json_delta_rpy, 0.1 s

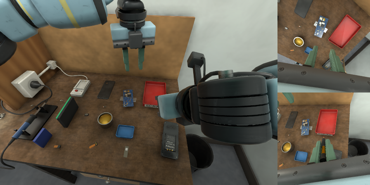R 479 -40 139, 65 23 -73, 34 -94 0, 12. L 568 73 195, -1 0 -100, 35 -94 0, 32. Base. Head 8 45. Camera 236 11 411, 70 10 -71, 14 -99 0

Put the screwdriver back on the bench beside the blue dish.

{"right": {"position": {"x": 6.0, "y": 0.5, "z": 1.3}, "rotation": {"roll": 1.3, "pitch": -4.0, "yaw": -0.2}, "grip": 0.00}, "left": {"position": {"x": 0.0, "y": -19.5, "z": -2.7}}}
